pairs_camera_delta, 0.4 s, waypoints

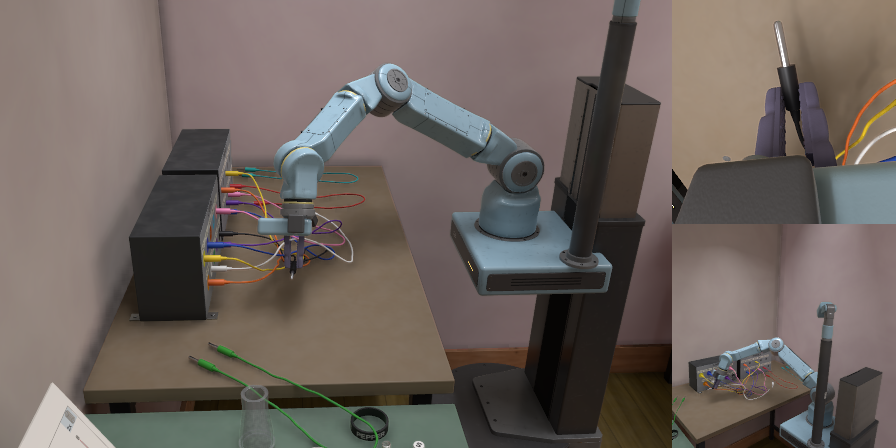R -78 76 1345, -2 100 1, -100 -2 3, 12. Base. Camera 748, 1 -90 -43

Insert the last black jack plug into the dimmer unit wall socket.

position x=+2 y=-61 z=+17 rotation rx=+0.2 ry=+17.5 rz=+8.5 grip=-12 | base forward=+0 left=+0 turn_left=+0.0
